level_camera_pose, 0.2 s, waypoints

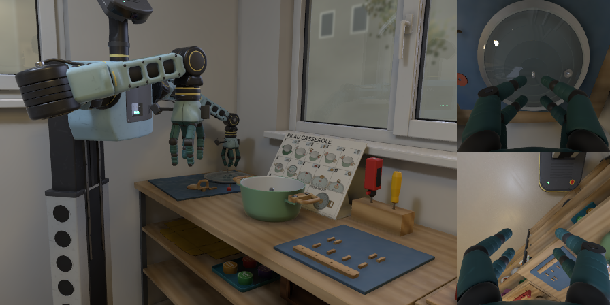R -95 156 875, 0 100 0, 17 0 98, 65, tips 19 -41 131, 19 40 131, -19 40 131, -19 -40 131. L 14 361 1843, 1 100 0, -52 0 85, 20, tips 19 18 131, 19 -18 131, -19 -18 131, -19 18 131. Base. Camera 446, 0 16 99, 100 -1 0
R476539469500600500517500598065t500500500i500500500m500500500r500500500 L503590711501600500448500585020t500500500i500500500m500500500r500500500 B500500500

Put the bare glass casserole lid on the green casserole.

L504596711501600500447500585021t500500501
